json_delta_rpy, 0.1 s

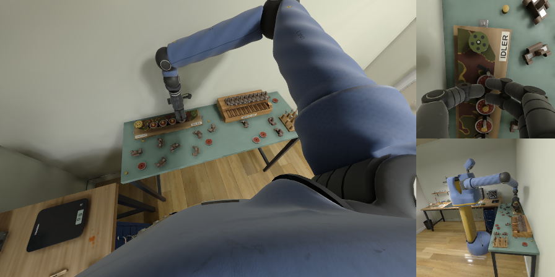R 743 -19 865, 0 0 -100, -100 0 0, 0, tips 0 -14 159, 15 9 160, -15 10 160. Base. Head -16 57. Camera 125 -23 1531, 52 -15 -84, -27 -96 0

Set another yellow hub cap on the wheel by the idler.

{"arm": {"position": {"x": -0.3, "y": 0.0, "z": -3.9}}}
